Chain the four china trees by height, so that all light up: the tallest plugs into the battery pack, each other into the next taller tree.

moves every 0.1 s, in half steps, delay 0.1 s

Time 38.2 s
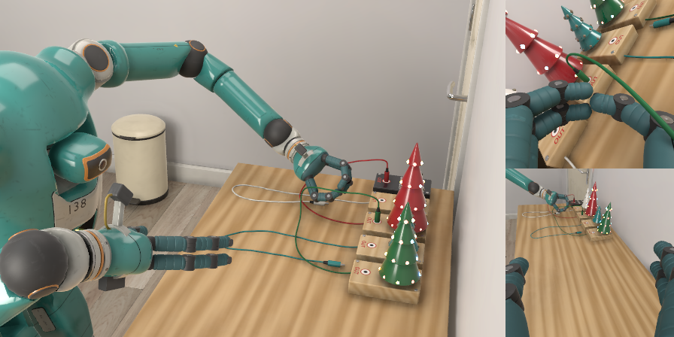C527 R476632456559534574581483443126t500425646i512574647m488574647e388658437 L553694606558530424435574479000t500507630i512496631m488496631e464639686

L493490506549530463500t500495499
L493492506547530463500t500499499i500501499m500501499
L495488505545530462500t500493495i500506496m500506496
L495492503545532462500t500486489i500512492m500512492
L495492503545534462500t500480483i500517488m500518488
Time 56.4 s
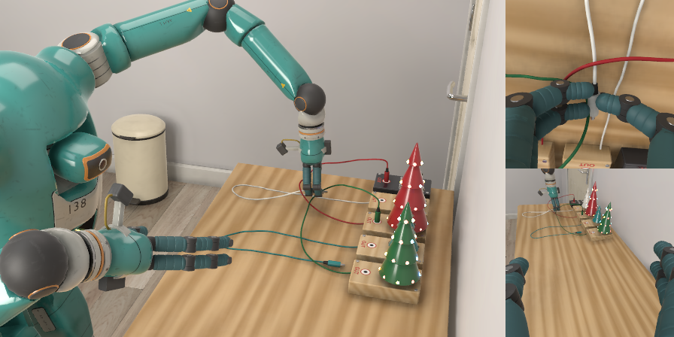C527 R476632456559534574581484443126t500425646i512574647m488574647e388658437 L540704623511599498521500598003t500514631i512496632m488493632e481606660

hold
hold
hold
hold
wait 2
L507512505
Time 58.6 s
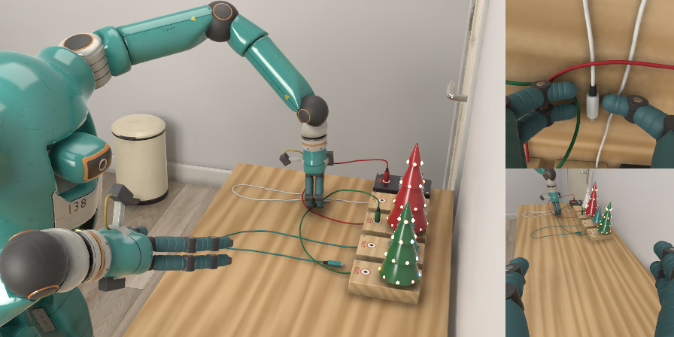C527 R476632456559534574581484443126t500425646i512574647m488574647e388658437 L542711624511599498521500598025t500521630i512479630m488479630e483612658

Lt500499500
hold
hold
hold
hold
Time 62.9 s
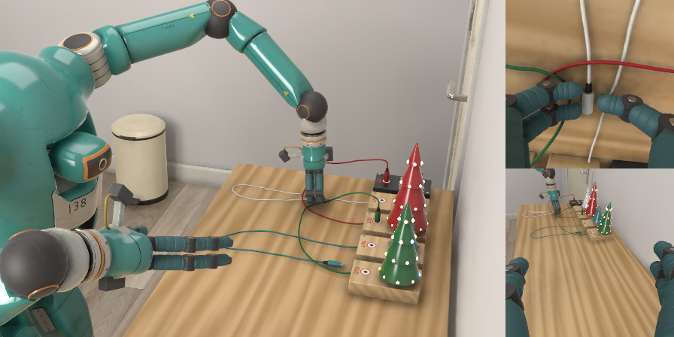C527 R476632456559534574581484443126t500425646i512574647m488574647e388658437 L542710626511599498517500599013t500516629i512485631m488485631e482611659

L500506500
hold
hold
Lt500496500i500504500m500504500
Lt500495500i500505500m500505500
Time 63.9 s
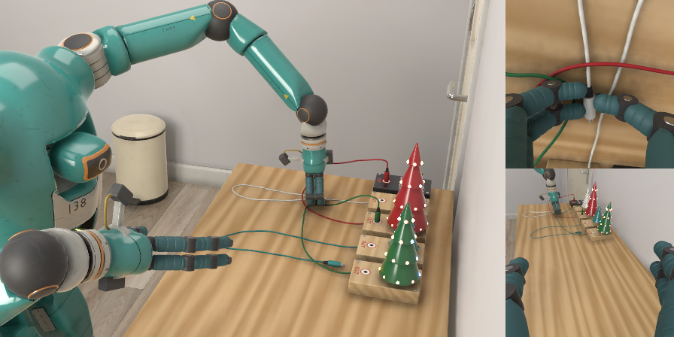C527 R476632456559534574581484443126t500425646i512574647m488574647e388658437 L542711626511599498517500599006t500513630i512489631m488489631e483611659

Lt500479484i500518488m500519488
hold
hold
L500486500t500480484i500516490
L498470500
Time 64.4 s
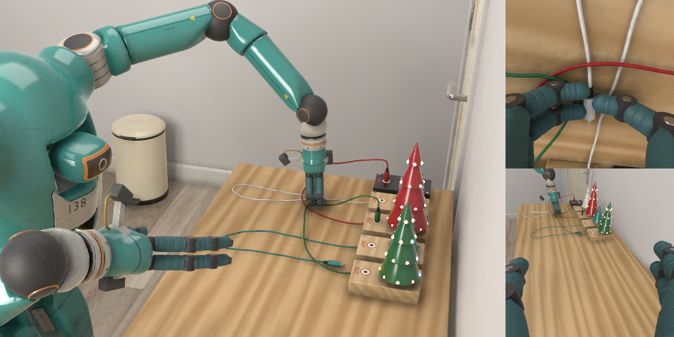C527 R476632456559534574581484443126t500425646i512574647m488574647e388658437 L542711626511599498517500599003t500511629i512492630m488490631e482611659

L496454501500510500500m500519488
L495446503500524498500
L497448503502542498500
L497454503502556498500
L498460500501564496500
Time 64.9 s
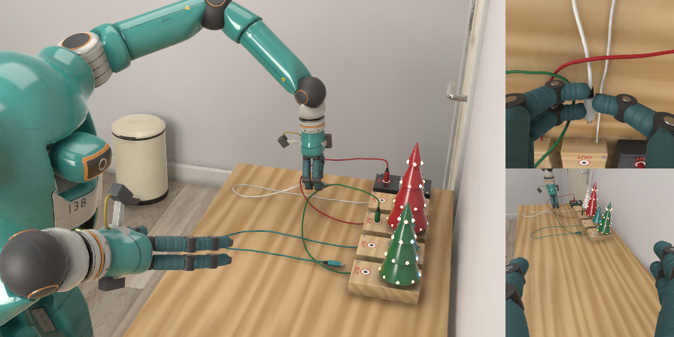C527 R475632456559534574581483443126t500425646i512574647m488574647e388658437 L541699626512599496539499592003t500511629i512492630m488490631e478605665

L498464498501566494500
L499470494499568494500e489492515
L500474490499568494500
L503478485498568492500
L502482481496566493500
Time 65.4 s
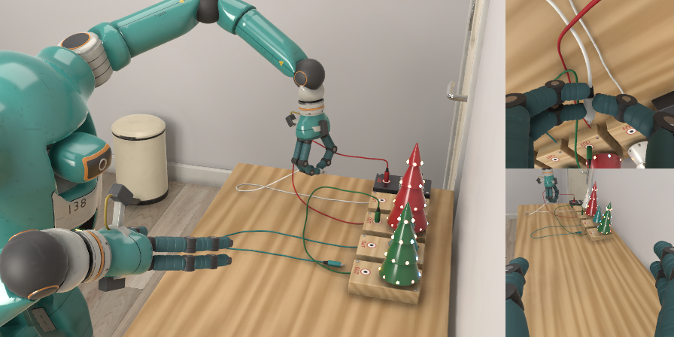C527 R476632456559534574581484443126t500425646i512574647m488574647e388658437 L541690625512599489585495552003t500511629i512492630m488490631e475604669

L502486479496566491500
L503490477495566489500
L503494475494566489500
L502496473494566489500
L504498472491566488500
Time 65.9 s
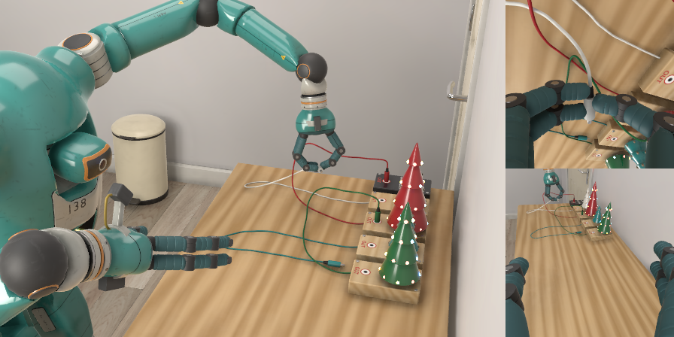C527 R476632456559534574581483443126t500425646i512574647m488574647e388658437 L541687618510597477599488493003t500511629i512492630m488490631e475607670

L506500470489566486500
L504502471486564485500
L503500469484564483500e507522496
L503500467482562481500e509522494
L502500463479562480500
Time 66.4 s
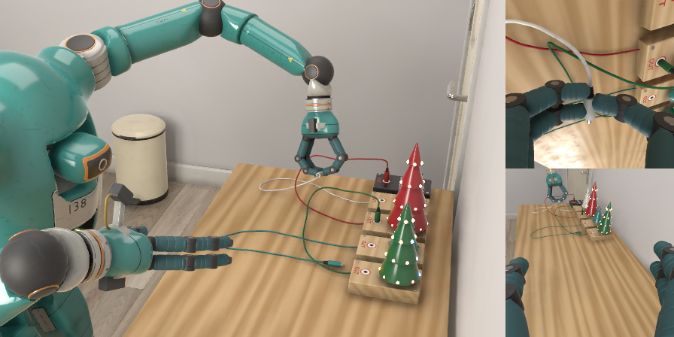C527 R476632456559534574581483443126t500425646i512574647m488574647e388658437 L542687610505592461576471441003t500511629i512492630m488490631e477614669

L502500463477558478500
L504500460472554475500
L503500456467550470500
L500500453462544465500
L500500451460534459500
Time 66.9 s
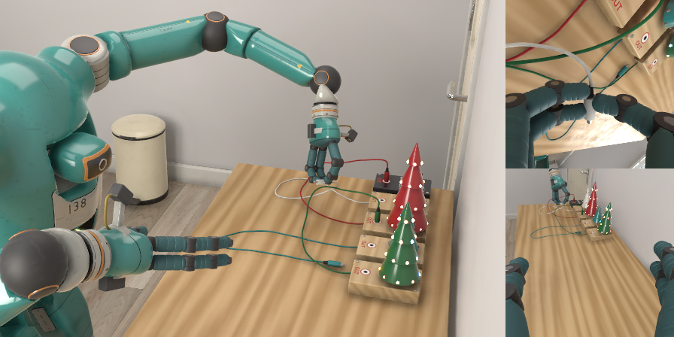C527 R476632456559534574581484443126t500425646i512574647m488574647e388658437 L543687598500578438529441425003t500511629i512492630m488490631e479625669

L499500449459524454500
L499498447460514449500
L499498447463502445500
L497498449471492441500
L498500451479486439500
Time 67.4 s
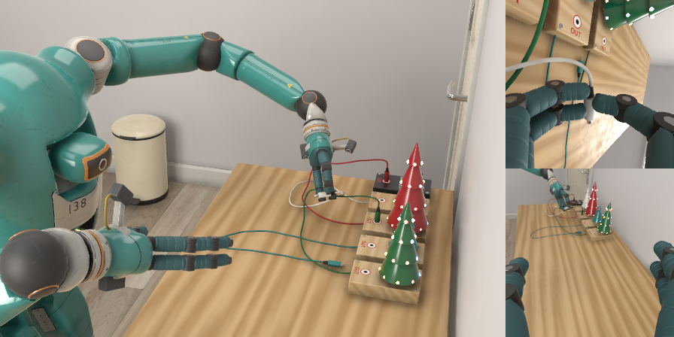C527 R476632456559534574581484443126t500425646i512574647m488574647e388658437 L543686583519549415485416448003t500511629i512492630m488490631e472639677

L498498451486482437500
L498500451494478436500
L497498449502474436500
L497498447509474439500e518514469
L496496446516476441500e533502454
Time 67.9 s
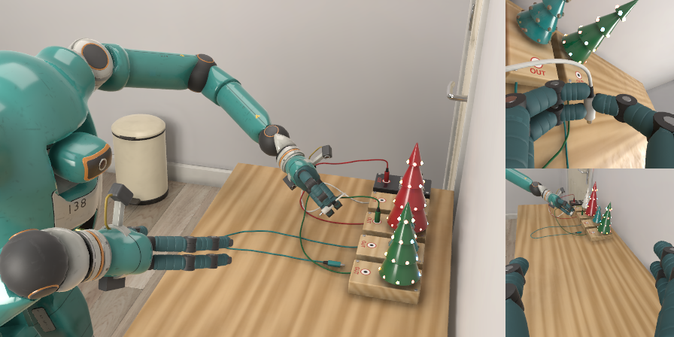C527 R476632456559534574581484443126t500425646i512574647m488574647e388658437 L543685570556522420448434446003t500511629i512492630m488490631e471650675

L497500441525476443500e540502440
L501502436533478446500e545504425
L505500429538480451500e545504415
L525510427540486459500
L545520427536490466500
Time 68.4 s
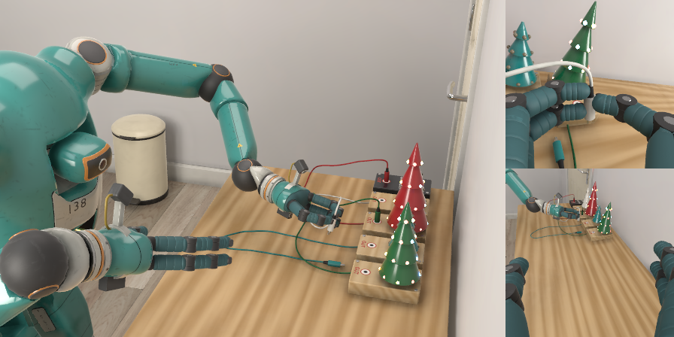C527 R476632456559534574581484443126t500425646i512574647m488574647e388658437 L544685552576508436438481424003t500511629i512492630m488490631e482652654

L560526448522494481500
L561532470509498494500
L545530488
L521528495
L508516500500500500500
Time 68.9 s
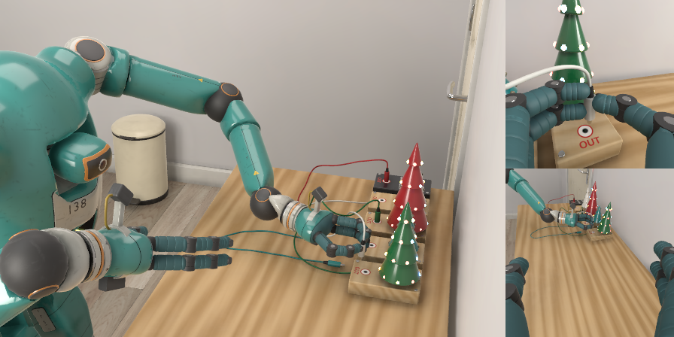C527 R476632456559534574581484443126t500425646i512574647m488574647e388658437 L557692542579507440440500420003t500511629i512492630m488490631e484657640

hold
L500500500
hold
hold
hold
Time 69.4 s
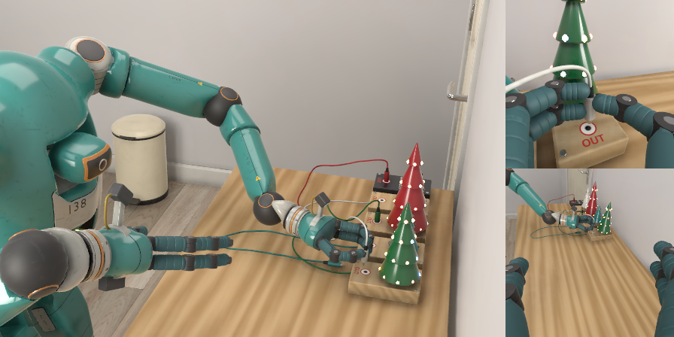C527 R476632456559534574581484443126t500425646i512574647m488574647e388658437 L558693542579507440440500420003t500511629i512492630m488490631e484657640

hold
L502504500502500498500
L503510497503500497500
L505514495503500497500
L505512495503502497500
L502510498
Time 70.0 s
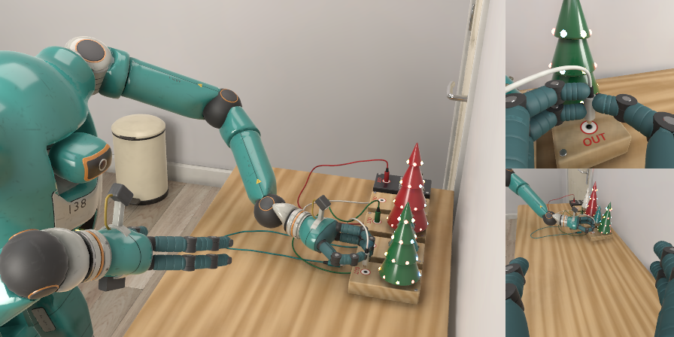C527 R476632456559534574581484443126t500425646i512574647m488574647e388658437 L559695542579507440439503421003t500511629i512492630m488490631e484658638

L500510500502500500500
L500512500
L500514500
L500520500
L498528502500500502500
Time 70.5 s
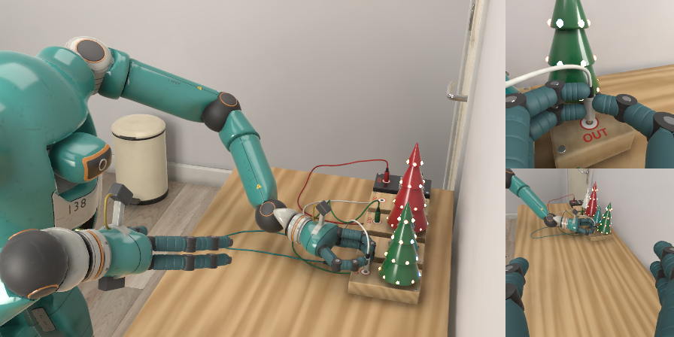C527 R475632456559534574581483443126t500425646i512574647m488574647e388658437 L559698541579507439439504421003t500511629i512492630m488490631e483660637

L498534502503500503500
L497538503503500505500
L497532503
hold
hold
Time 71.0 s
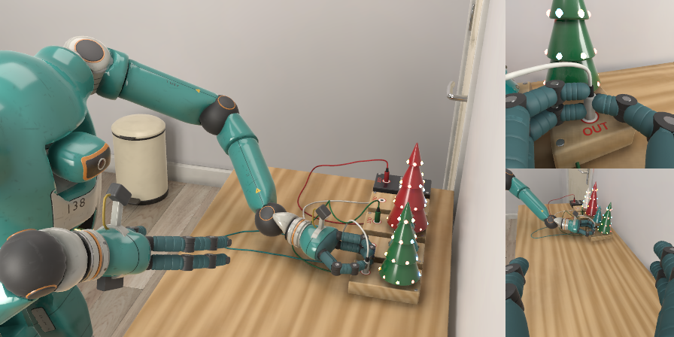C527 R475632456559534574581484443126t500425646i512574647m488574647e388658437 L559699541580507440440504420003t500511629i512492630m488490631e483661636

hold
L498518502502500502500
L500506500500500500500
L500504500t500486489i500510493m500513492
Lt500499497i500499498m500501497
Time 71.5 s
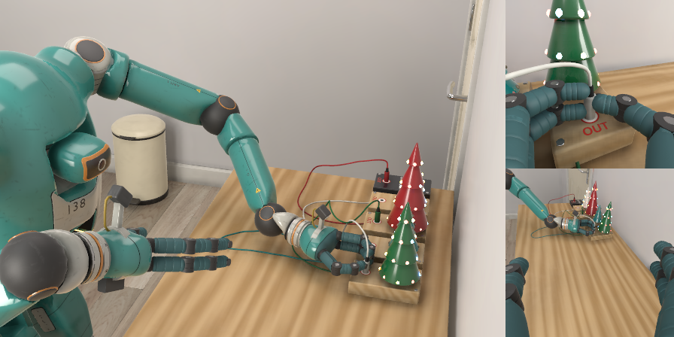C527 R476632456559534574581484443126t500425646i512574647m488574647e388658437 L559699541580507440440504420003t500511629i512492630m488490631e483661637

L500504500t500509502i500490501m500492500
L500504500t500510502i500489501m500490500
Lt500511502i500488502m500490501
Lt500504500i500495501
Lm500498500
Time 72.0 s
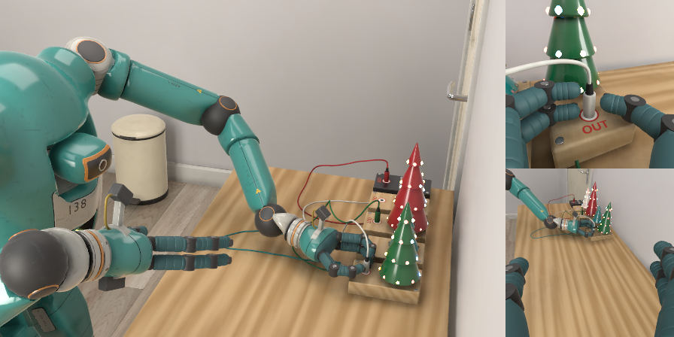C527 R476632456559534574581483443126t500425646i512574647m488574647e388658437 L559700541580507440439504421023t500521631i512481631m488481631e483661637

L498500500t500499499i500501500m500501500
L490500508
L479500517t500494500i500504500m500504500
L465498526t500495500i500505500m500505500
L456494532500500502500i500505500m500505500
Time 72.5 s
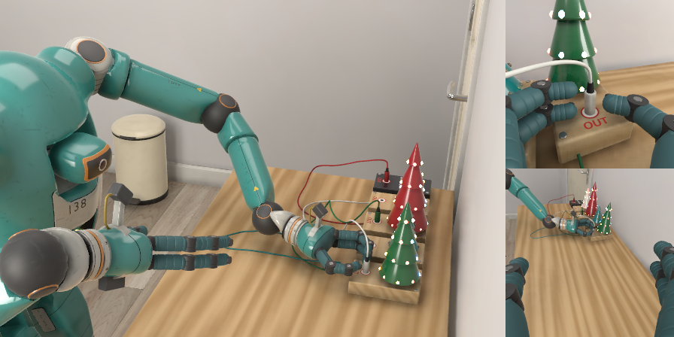C527 R476632456559534574581483443126t500425646i512574647m488574647e388658437 L556699544580507440439504420020t500518630i512482631m488482631e483660642

L449492540495498513500t500497500i500505500m500505500
L449488540489496527500i500505500m500505500
L464488532485492542500t500497500i500505500m500505500
L480492519479488554500t500497500i500505500m500505500
L490494510476484558500t500496500i500505500m500505500
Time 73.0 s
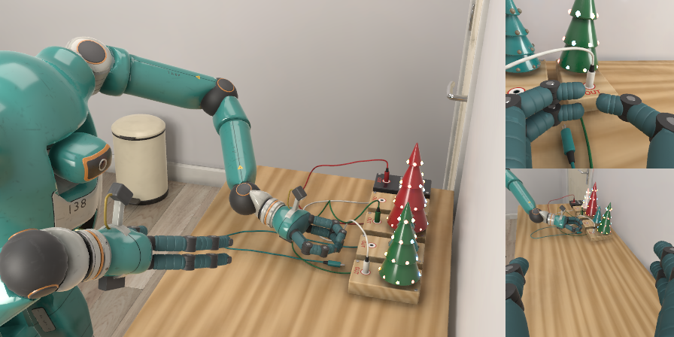C527 R475632456559534574581483443126t500425646i512574647m488574647e388658437 L544696553579520442445483418008t500514630i512489631m488489631e482653654

L492494510474482561500t500496500i500505500m500505500
L494490511474480561500t500496500i500505500m500505500
L496492511476478558500t500496500
L500490510477474556500t500495500
L500490508478472558500t500498498i500503499m500502499
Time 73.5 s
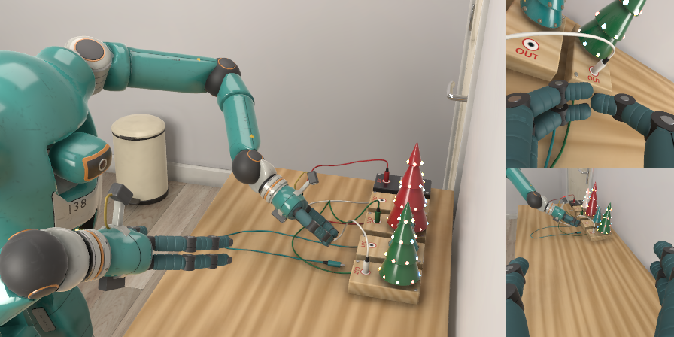C527 R476632456559534574581483443126t500425646i512574647m488574647e388658437 L543695556570549448482441421000t500508630i512496631m488495631e484642656

L502490508477470556500t500492493i500508495m500508495
L503488505477466554500t500486488i500513491m500513491
L503490505481462553500t500483487i500514490m500514490
L505490505482460551500t500489492i500509494m500509494
L505490503482456549500t500496498i500503498m500503498
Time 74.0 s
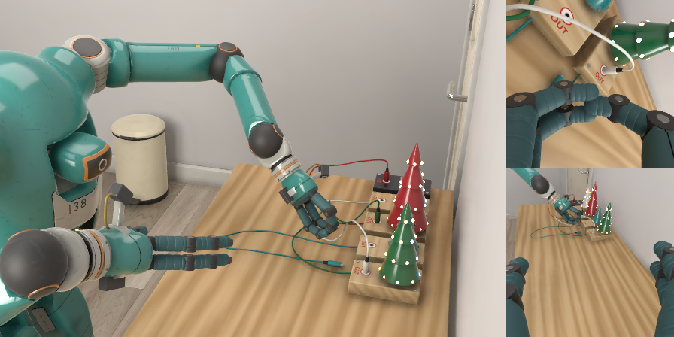C527 R476632456559534574581483443126t500425646i512574647m488574647e388658437 L543692558555570455538431438000t500502626i512500628m488500628e486633653

L505490503483454545500t500500501i500499500m500500501
L505498505487450542500t500502501i500498501m500498501
L505508505488448539500t500503501i500497501m500497501
L502512502488446537500t500503501
L500514500489444535500t500502501
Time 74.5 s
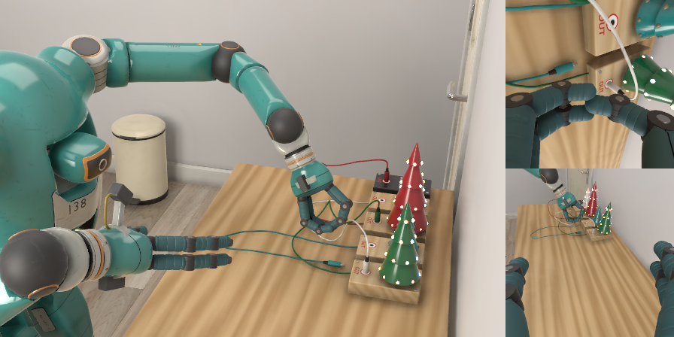C527 R476632456559534574581483443126t500425646i512574647m488574647e388658437 L544692560542584466583449477000t500505627i512497630m488497629e488634647

L500512500492442530500
L498512500494442528500
L498512500494440528500i500501500m500501500
L498514498493438526500t500497498i500503498m500503498
L498512498495438524500t500501499i500499499m500499499e504500462
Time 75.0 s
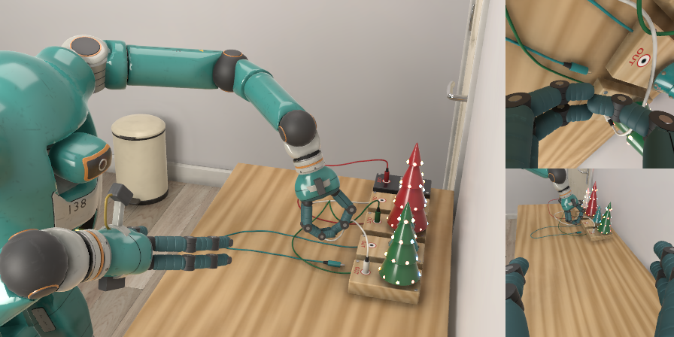C527 R476632456559534574581483443126t500425646i512574647m488574647e388658437 L544695560532592479592475530000t500507628i512496630m488496630e490636638

L498512498497436523500t500509502i500490501m500490501
L499510496496436521500t500514502i500485501m500485501
L497514497496436521500i500486501m500486501
L500512498498438521500m500491501
L500514498500438520500t500503500
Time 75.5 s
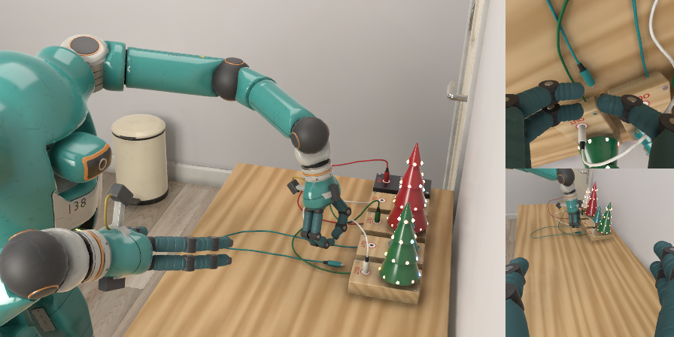C527 R476632456559534574581484443126t500425646i512574647m488574647e388658437 L543699560520597491562494579018t500518629i512483630m488483630e490637627

L499518496499446516500
L499522496501456512500
L500528498501474506500
L500528500500492502500
L500518502
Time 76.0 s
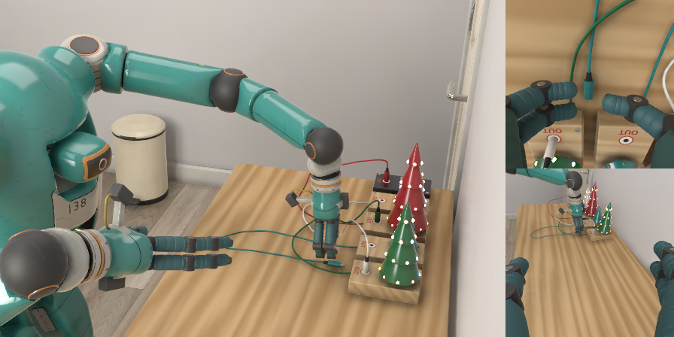C527 R476632456559534574581484443126t500425646i512574647m488574647e388658437 L542705559511599497528500596023t500520629i512481630m488481631e490641620

hold
hold
hold
L503502497t500499500m500501500
L505506497500498500500t500493497i500504498m500505498
L503510497t500496500i500503500m500503500
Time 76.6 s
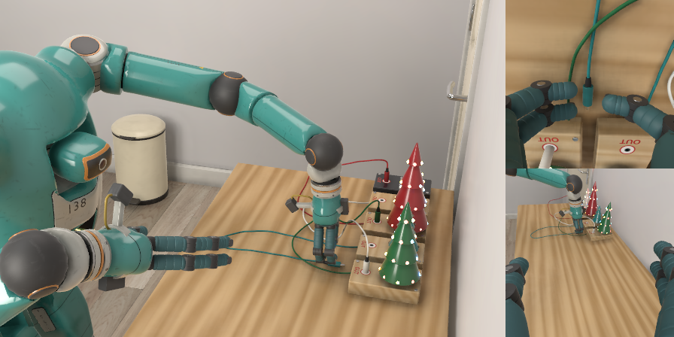C527 R476632456559534574581483443126t500425646i512574647m488574647e388658437 L543706559511599497528500596022t500520629i512481630m488481631e489641619

L502512500500498500500t500495498i500504499m500504498
L500518500t500490495i500509496m500509496
L500522500t500500499i500501500m500502500
L500520500t500495498i500506498m500506498
L500512500t500506504i500497503m500496503
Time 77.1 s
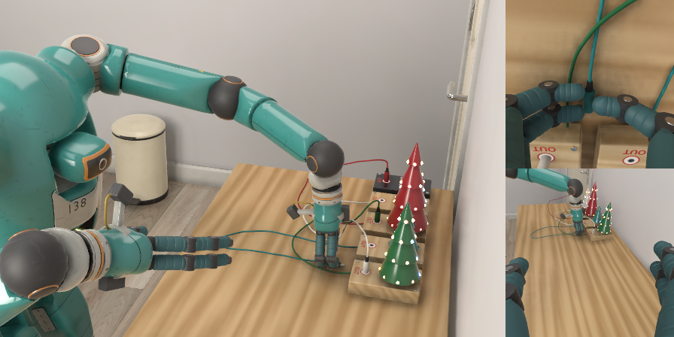C527 R476632456559534574581484443126t500425646i512574647m488574647e388658437 L543711559511599497527500596006t500511626i512488628m488488628e489644617

L498506500
Lt500505504
Lt500502502
Lt500495501i500503501m500504501
Lt500494500i500504501m500505500
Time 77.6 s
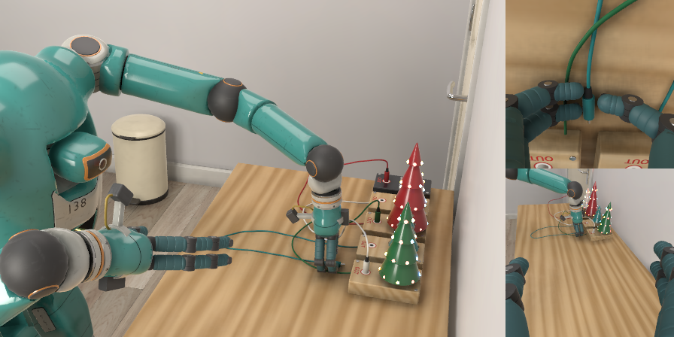C527 R476632456559534574581484443126t500425646i512574647m488574647e388658437 L543712559511599497527500596014t500516630i512486630m488485631e489644618

Lt500494500m500505500
Lt500500499i500505500m500501499
Lt500496497i500504498m500504498
Lt500487491i500510494m500511494
Lt500480485i500515489m500517489
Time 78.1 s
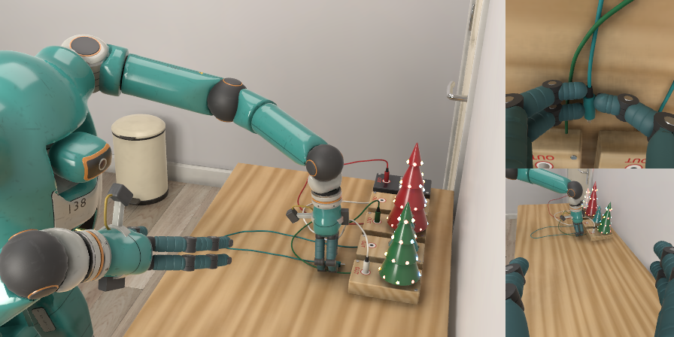C527 R476632456559534574581484443126t500425646i512574647m488574647e388658437 L543712559511599497527500596006t500512630i512490631m488489631e489644618

Lt500479484i500517489m500518488
hold
hold
L500486500m500519488
L498470500500498500500e506478509
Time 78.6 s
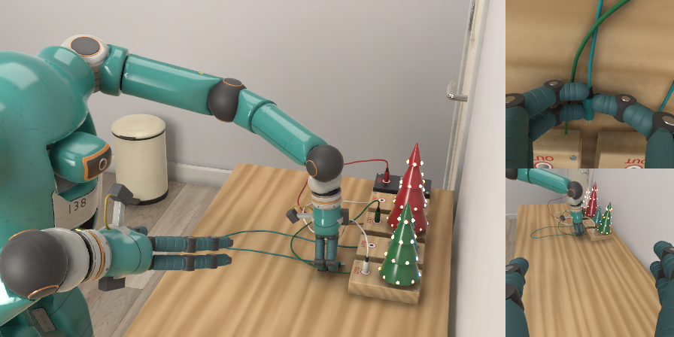C527 R476632456559534574581484443126t500425646i512574647m488574647e388658437 L543712559511599497527500596003t500510629i512491629m488489630e489644618

L496448501497494497500
L495434503495486495500
L493422508490472490500
L495422513484458485500
L502438530476448485500
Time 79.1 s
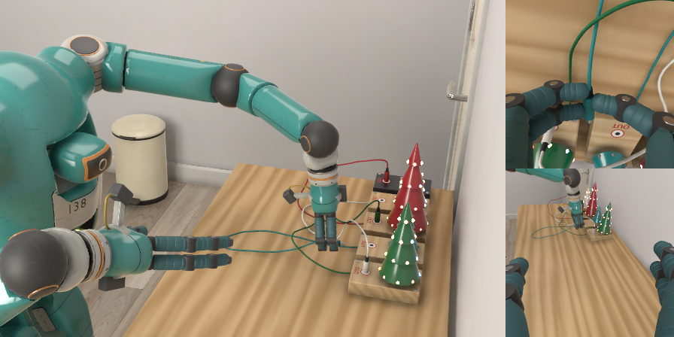C527 R476632456559534574581483443126t500425646i512574647m488574647e388658437 L542695560518598494512504599003t500510629i512491629m488489631e491635629

L511456543470446486500
L515478552466446487500
L517492551464446487500e482508586
L517500550461448492500
L518498547458450493500
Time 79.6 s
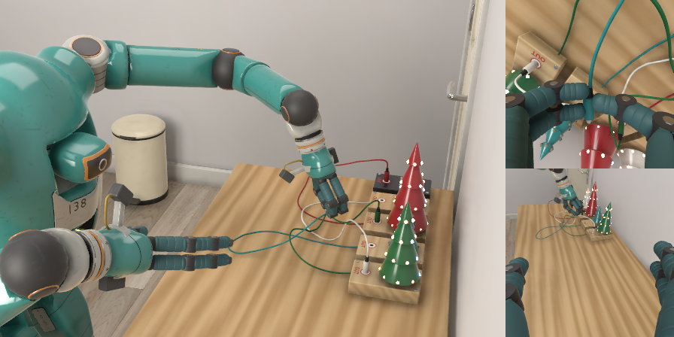C527 R476632456559534574581484443126t500425646i512574647m488574647e388658437 L545687571537591479466534588003t500510629i512491629m488489631e487636651

L518500545456452495500
L516500544454454498500
L515500542453456498500
L515500540451458500500
L515500540449460503500
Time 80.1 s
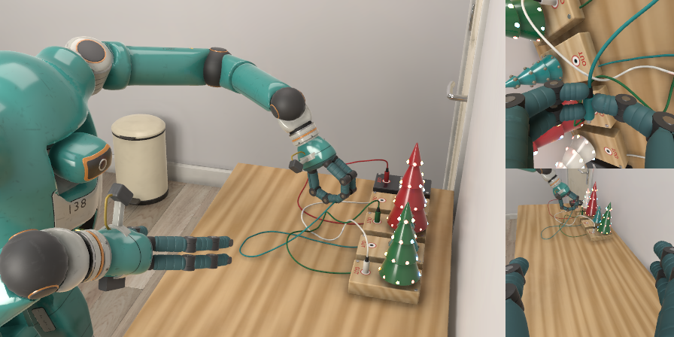C527 R476632456559534574581484443126t500425646i512574647m488574647e388658437 L550686583553576463438565544003t500510629i512491629m488489631e477644669

L515498542447460503500
L515498542446462504500
L515498540446464506500
L514500538446466506500
L515498540444468506500
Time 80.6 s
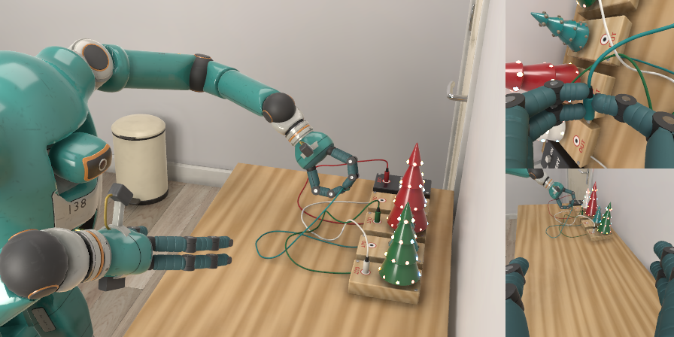C527 R476632456559534574581483443126t500425646i512574647m488574647e388658437 L554685594565557450429569486003t500510629i512491629m488489631e465653680

L515500542442470506500
L516498544442472506500
L516500546442474506500
L518500547440476507500
L523502550440478507500
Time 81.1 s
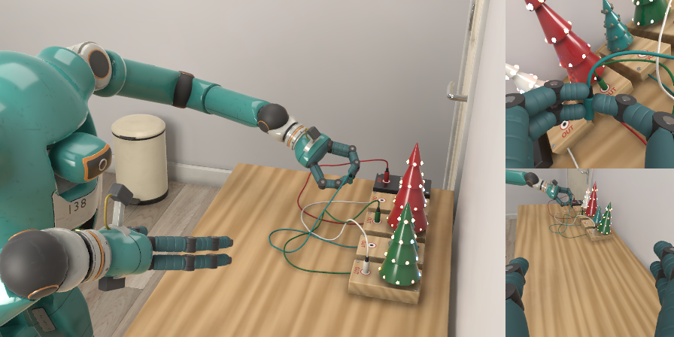C527 R476632456559534574581484443126t500425646i512574647m488574647e388658437 L559684606577532444436542436003t500510629i512491629m488489631e453668684

L531504550440480505500
L548514541444482504500
L563524527452486504500
L565526508472492502500
L559526499490496500500
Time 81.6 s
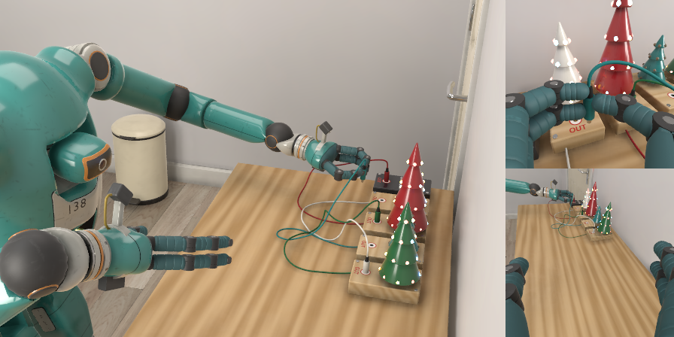C527 R476632456559534574581483443126t500425646i512574647m488574647e388658437 L571688616584508447447501416003t500510629i512491629m488489631e458667680

L540528493
L520524496
L506516499
hold
hold
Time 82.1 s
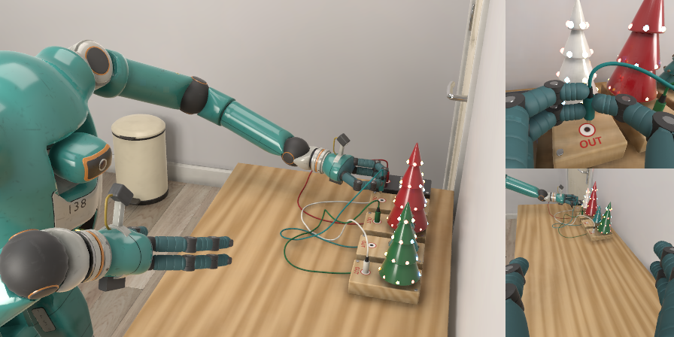C527 R476632456559534574581484443126t500425646i512574647m488574647e388658437 L578693615585507447447500415003t500510629i512491629m488489631e464664676

hold
L502506498502500500500
L503512497506500499500
L505514495506500499500
L503514495506500499500
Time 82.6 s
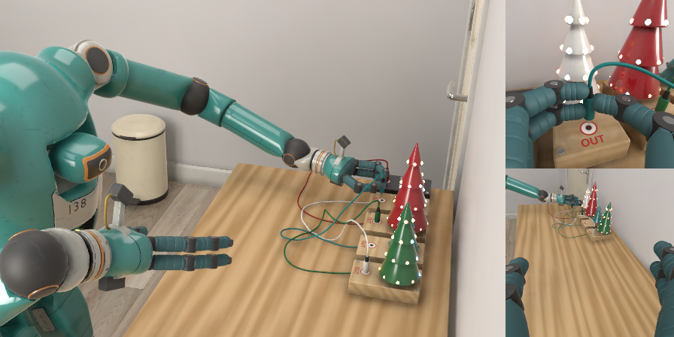C527 R476632456559534574581484443126t500425646i512574647m488574647e388658437 L579695615585508447447503415003t500510629i512491629m488489631e465664674

L502512498
L500510500
L500510500
L500514500
L500522500
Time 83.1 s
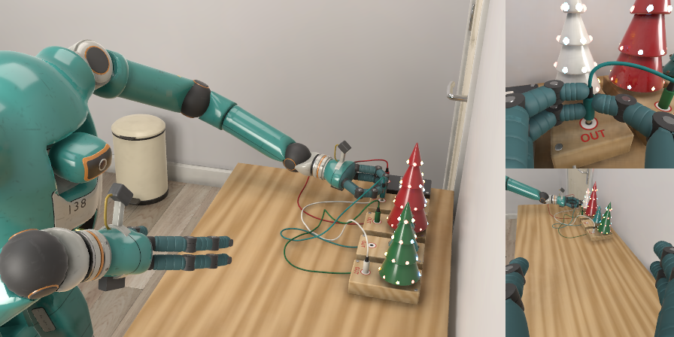C527 R476632456559534574581483443126t500425646i512574647m488574647e388658437 L579698614585508448447504415003t500510629i512491630m488489631e466665673

L498528502502500502500
L497536503503500503500
L497540503503500505500
L497540503
hold
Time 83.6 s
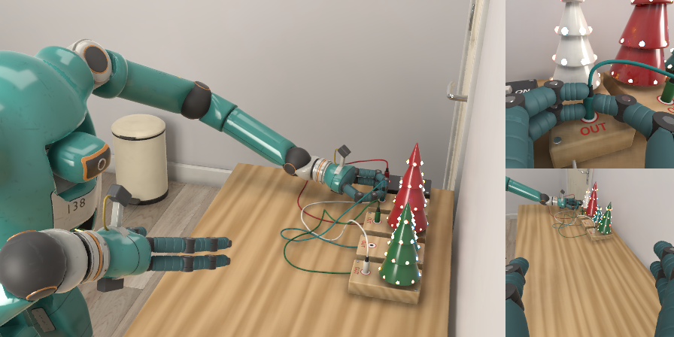C527 R475632456559534574581484443126t500425646i512574647m488574647e388658437 L579700614585508447447505415003t500510629i512491630m488489631e466666672

hold
L498516502501500504500
L498504500500500500500m500519488
L500502500t500486489i500511493m500513492
Lt500499496i500499498m500501497
Lt500509500i500491501m500493500
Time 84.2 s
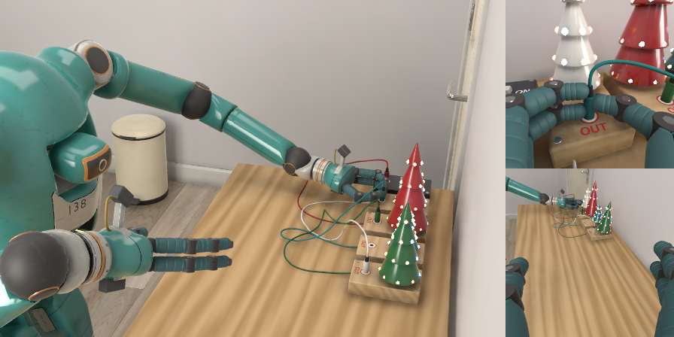C527 R476632456559534574581484443126t500425646i512574647m488574647e388658437 L579700614585508447447505415003t500511629i512491630m488489631e466666672

Lt500510501i500489501m500491500
Lt500511502i500489502m500490501
Lt500505501i500495501m500495501
Lt500501500i500499500m500499500
L496500501
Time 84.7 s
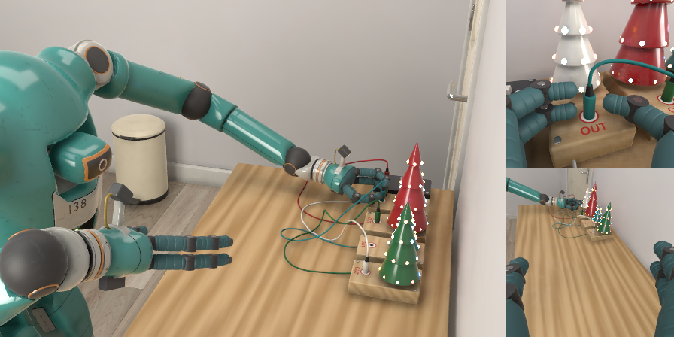C527 R476632456559534574581483443126t500425646i512574647m488574647e388658437 L579700614585508447447505415025t500522630i512480631m488480631e466666672

L489500506
L479498515t500494500i500504500m500504500
L466496522i500505500m500505500
L455494528i500505500m500505500
L437486538506502499500t500497500i500505500m500505500
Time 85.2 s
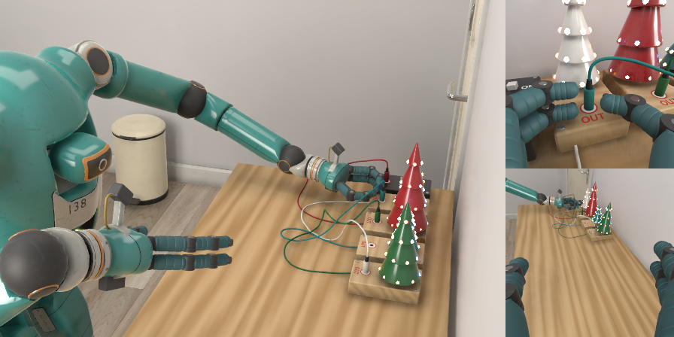C527 R476632456559534574581483443126t500425646i512574647m488574647e388658437 L573699618585508447447505415015t500516630i512484631m488484631e459667679

L424478545516504499500t500497500i500505500m500505500
L429464540534510499500i500505500m500505500
L441452531553516497500t500497500i500505500m500505500
L452438525562518501500t500496500i500505500m500505500e477402554
L459434519562516505500t500504500i500494500m500494500e495372542
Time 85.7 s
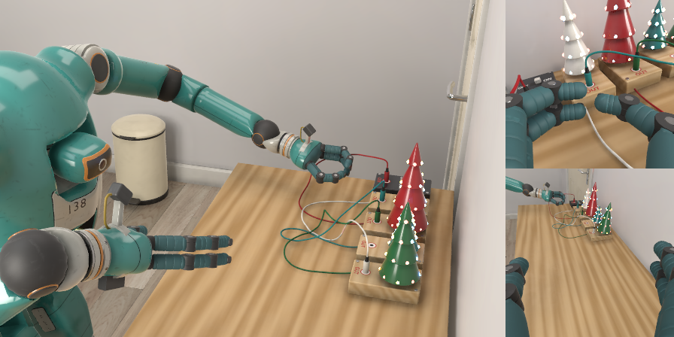C527 R475632456559534574581483443126t500425646i512574647m488574647e388658437 L556690628581523446441530425005t500513630i512491631m488491631e445654696

L463426518561516507500t500508500i500490500m500490500e502342530
L462428521559516508500
L462432521548516506500i500494500m500494500
L465438520538514504500
L475454516523510501500
